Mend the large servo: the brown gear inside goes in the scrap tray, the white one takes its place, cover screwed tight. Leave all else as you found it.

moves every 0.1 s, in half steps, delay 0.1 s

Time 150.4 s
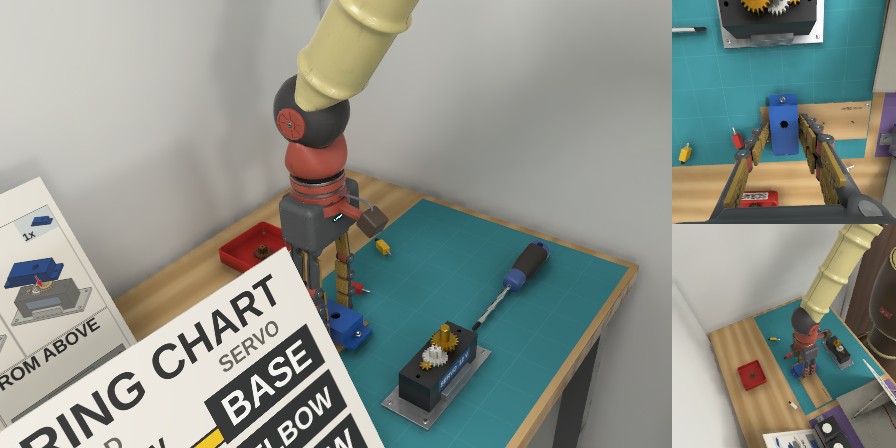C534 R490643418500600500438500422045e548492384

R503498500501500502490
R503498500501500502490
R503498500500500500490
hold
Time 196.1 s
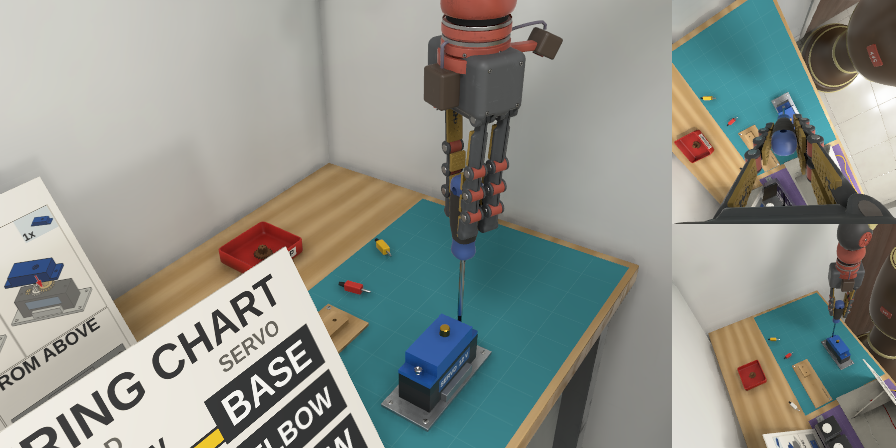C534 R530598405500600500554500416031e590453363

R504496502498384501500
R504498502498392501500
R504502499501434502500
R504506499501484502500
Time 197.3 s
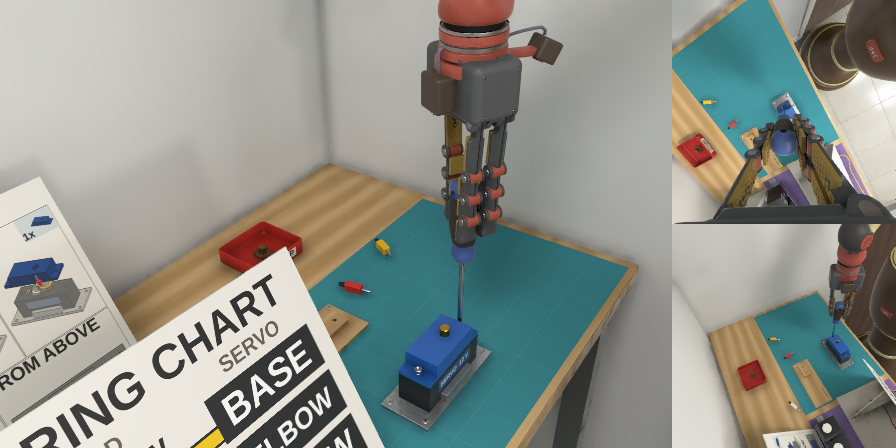C534 R530599404501600501530500405031e589454363

R501502502501618502500
R501502502501618502500
R501502502501616502500
R503502503501618502500
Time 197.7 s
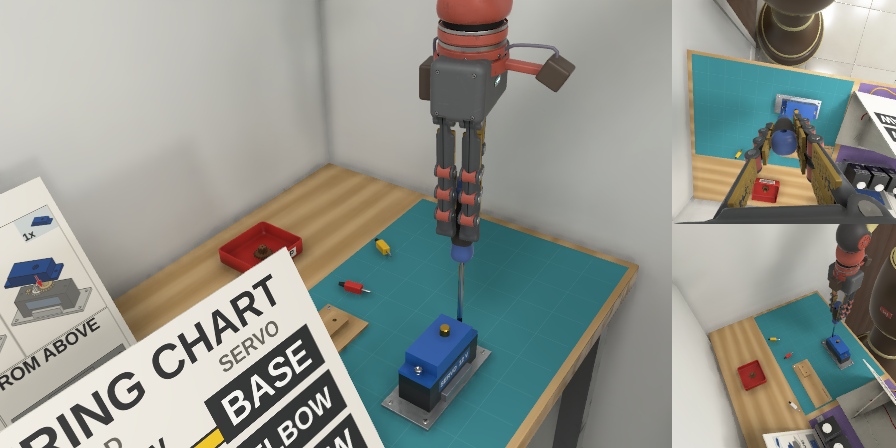C534 R530599405501600500446500416031e588454363

R503502503501618502500
R501502502503618500500
R501502502503618500500
R501502502503618500500
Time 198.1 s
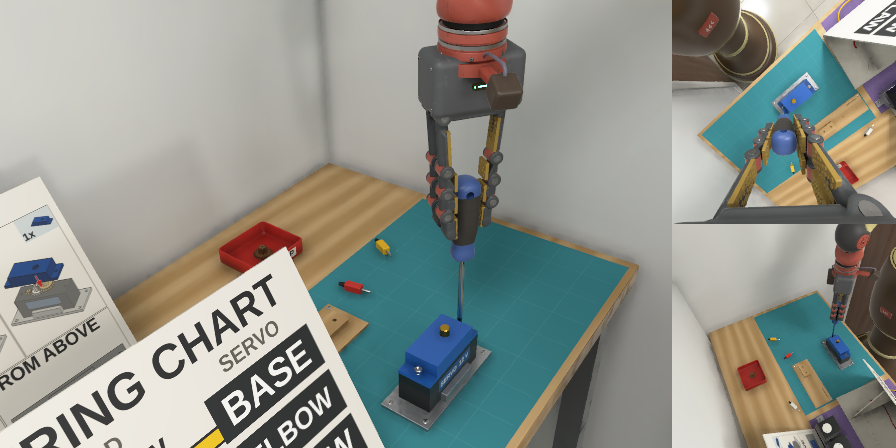C534 R530599405501600499401501487031e588454364

R503502503503618500500
R504502502503618500500
R504502502503618500500
R504502502503618500500
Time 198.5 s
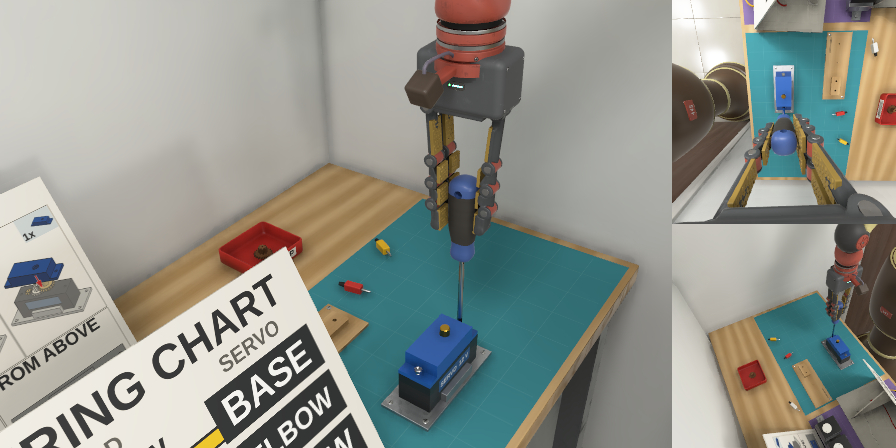C534 R530599405501600499426501567031e588454364

R506502500503618500500
R506500500503610500500
R504496499503570500500
R504492499503518500500
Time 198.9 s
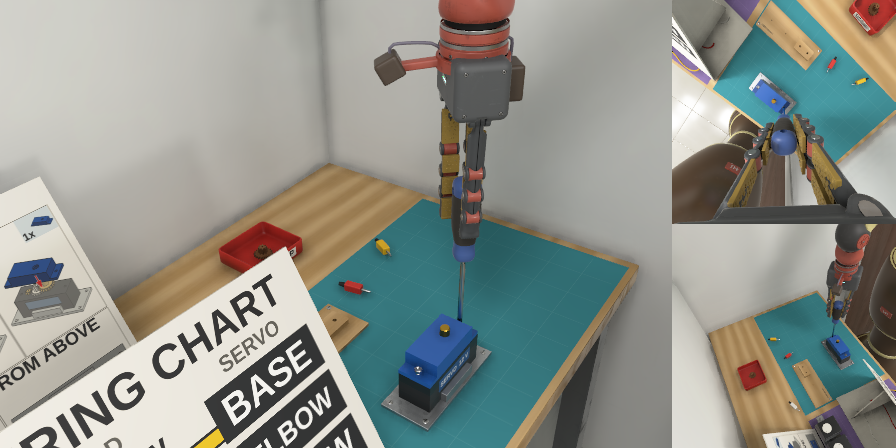C534 R530599405500600500502500600031e589454364

R501490502500456500500
R501492502500408500500
R501496502500388500500
R501496502498386501500
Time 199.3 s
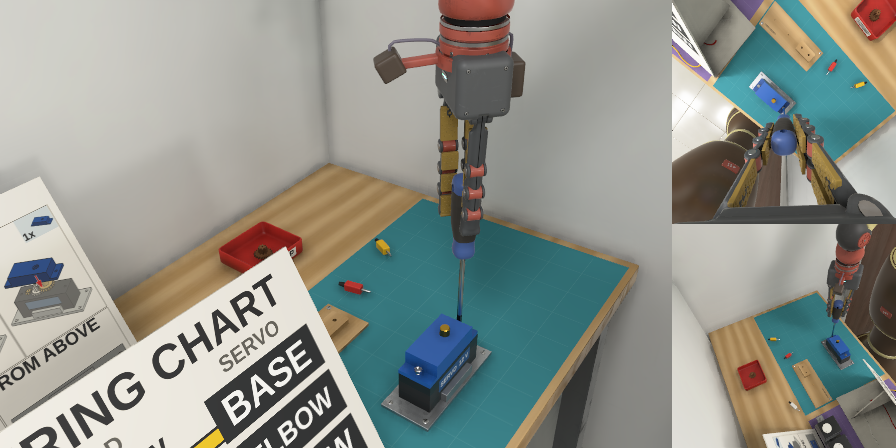C534 R530598405500600500478500597031e589453363

R503496500498384501500
R503498500498384501500
R502498499500384500500
R500496497500384500500
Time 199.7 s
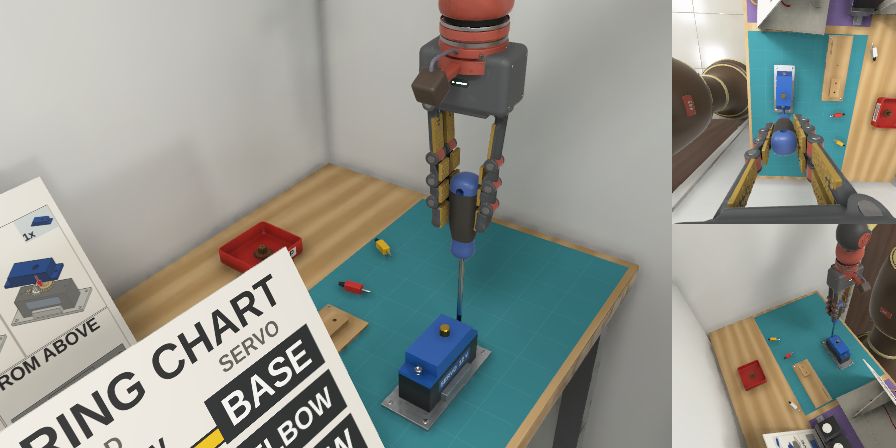C534 R530598405500600500411500546031e589453363

R503496500498384501500
R504496499498386501500
R503496500498386501500
R502496499500384500500
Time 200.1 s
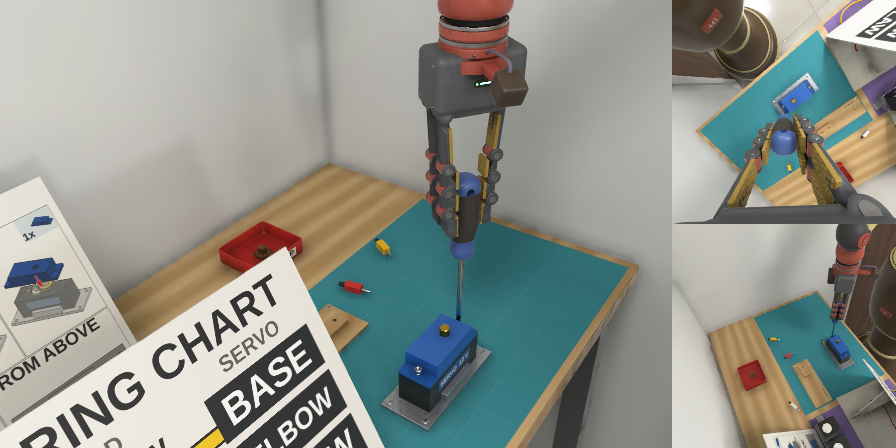C534 R530598405500600500408500462031e589453363

R502498499500384500500
R502498499500384500500
R503496500498384501500
R507496499500384503500
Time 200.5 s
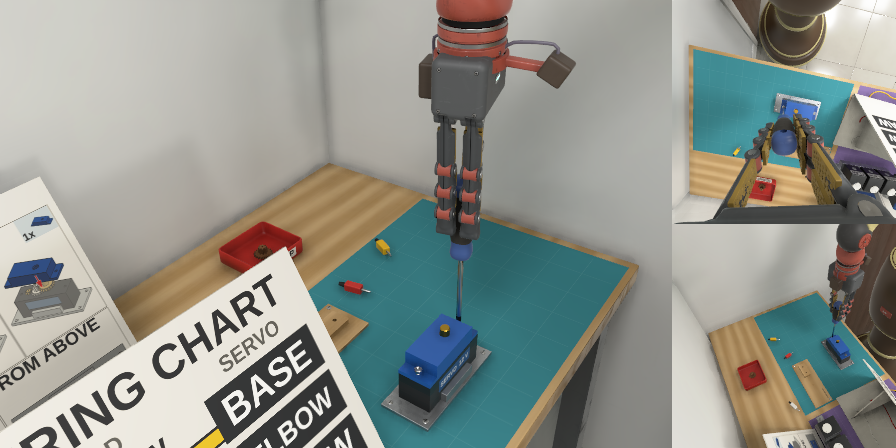C534 R530598405501600500470500405031e589454363

R507496499500384503500
R504496499500384500500
R503496500500384500500
R501498502500384500500
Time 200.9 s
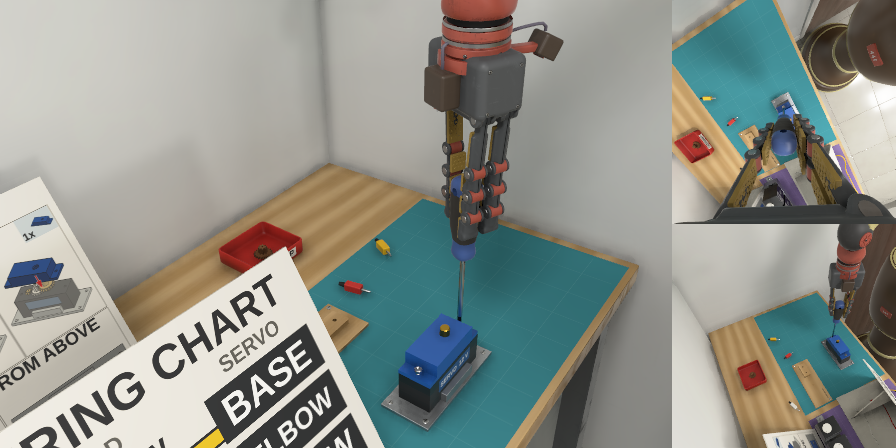C534 R530598404500600500554500416031e590453363

R503498503498384501500
R504496502498392501500
R506496498501432502500
R504496499501476502500
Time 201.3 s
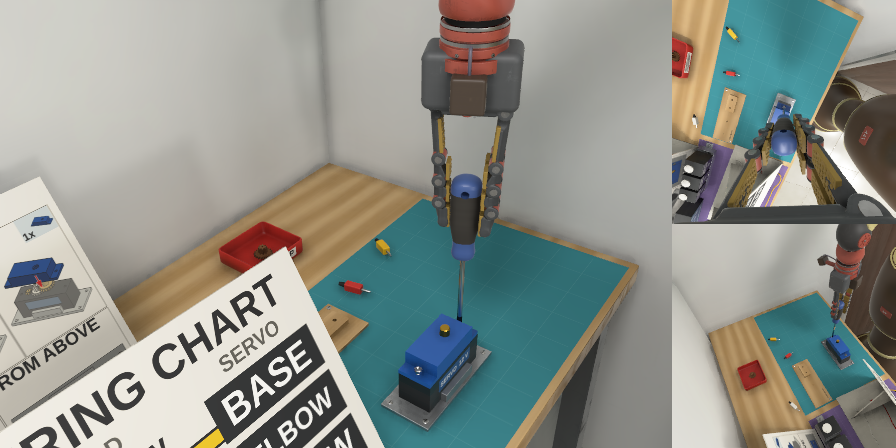C534 R530598405500600500599500485031e589453363

hold
hold
R503502500500500500500
R503508500500506500500
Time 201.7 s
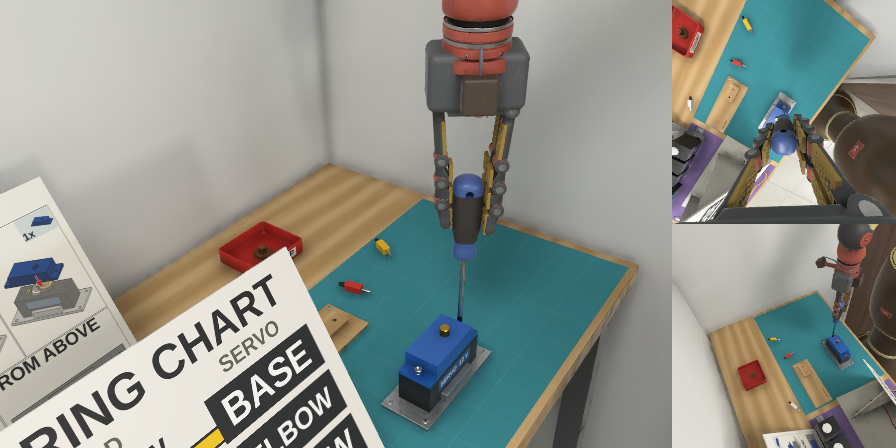C534 R530598405500600500600500495031e590453363

R503506500500548500500
R502502499500592500500
R502502499500612500500
R502502499500616500500
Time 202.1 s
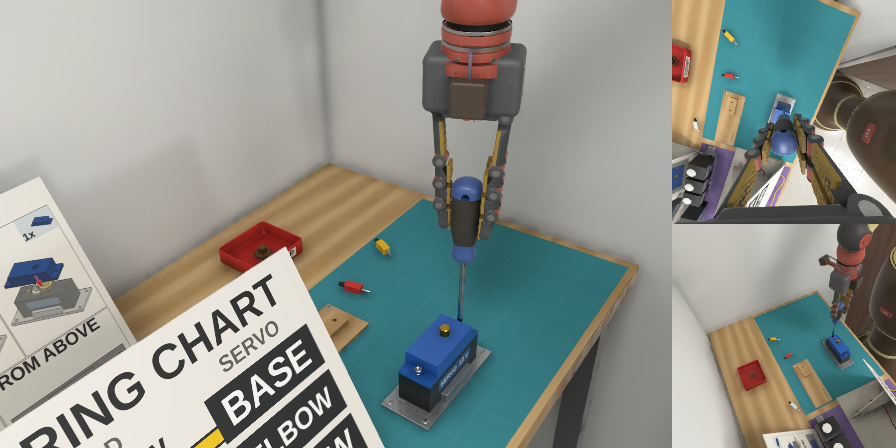C534 R530599405500600500592500462031e589454363

R500502500500618500500
R500502500500618500500
R502502499501618502500
R501502502501618502500
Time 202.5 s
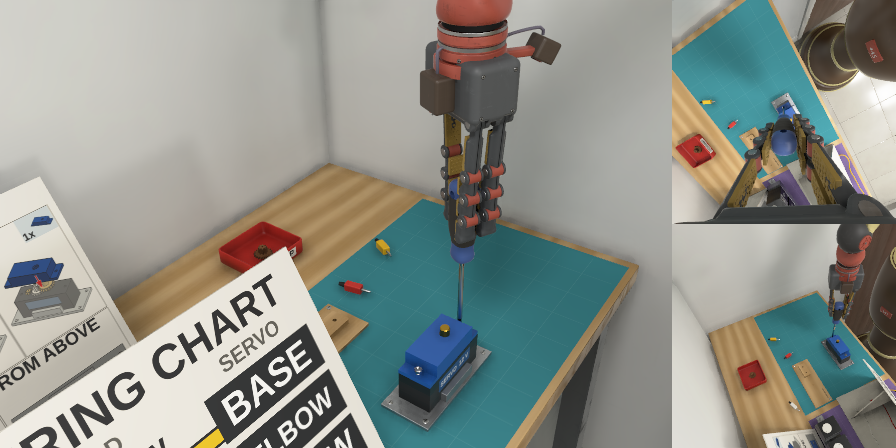C534 R530599405501600500530500405031e588454363

R503502503500616503500
R503502503500616503500
R501502502501618502500
R500502500503618500500
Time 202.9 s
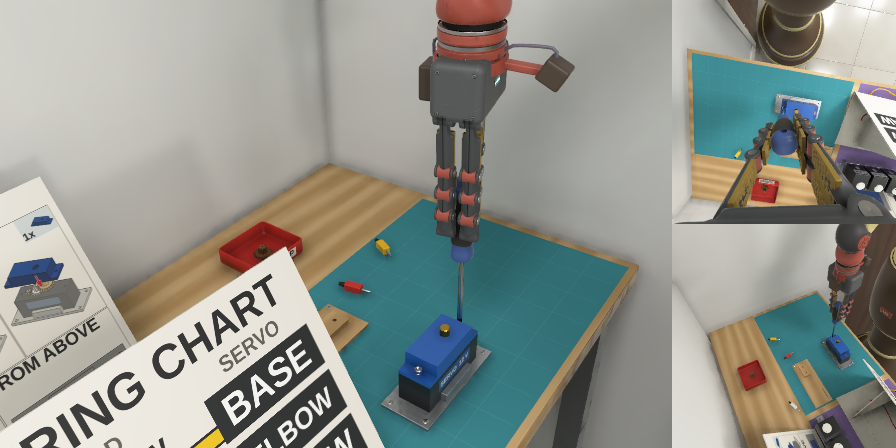C534 R530599405501600500447500415031e588454364

R503502503501618502500
R503502503501618502500
R504502505501618502500
R504502502503618500500
